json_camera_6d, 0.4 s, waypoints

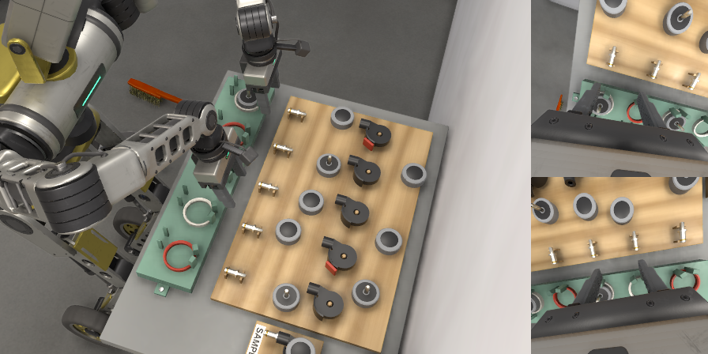R -61 19 1250, 28 57 77, -27 82 -51, 65. L 10 -176 1373, 15 56 82, -27 82 -51, 65. Base. Camera 1174, 0 -53 -85
{"right": {"position": [-0.061, 0.019, 1.250], "rotation": [0.921, 0.062, -0.385, -0.267, 0.819, -0.508], "gripper": 0.065}, "left": {"position": [0.010, -0.176, 1.373], "rotation": [0.952, 0.143, -0.272, -0.269, 0.818, -0.509], "gripper": 0.065}, "base": [0.000, 0.000, 0.000]}

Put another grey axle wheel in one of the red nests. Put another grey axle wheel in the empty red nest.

{"right": {"position": [0.005, 0.130, 1.181], "rotation": [0.957, 0.173, -0.232, -0.270, 0.820, -0.505], "gripper": 0.065}, "left": {"position": [0.096, -0.102, 1.328], "rotation": [0.962, 0.201, -0.184, -0.268, 0.818, -0.510], "gripper": 0.065}, "base": [0.000, 0.000, 0.000]}
